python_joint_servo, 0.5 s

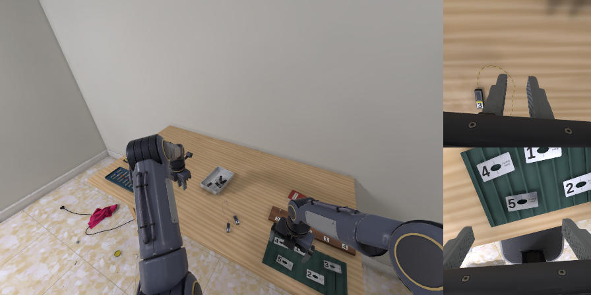R joints -36 57 -3 89 -19 48 49, 441 68 921, 0 0 -100, 0 -100 0, 110. L joints 45 42 -4 69 -12 52 -40, 421 609 896, 3 1 -100, 4 -100 -1, 24. Torso joints 574. Camera 42 57 1604, 63 50 -59, 62 -79 0
right.servo_j([-0.631, 0.994, -0.046, 1.550, -0.339, 0.831, 0.861])
right.gripper.move(0.110)
left.servo_j([0.788, 0.741, -0.068, 1.210, -0.212, 0.908, -0.694])
left.gripper.move(0.024)
torso.move(0.574)

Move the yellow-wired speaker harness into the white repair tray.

right.servo_j([-0.630, 0.995, -0.046, 1.549, -0.339, 0.831, 0.860])
left.servo_j([1.014, 0.684, -0.041, 1.383, -0.151, 0.730, -0.725])
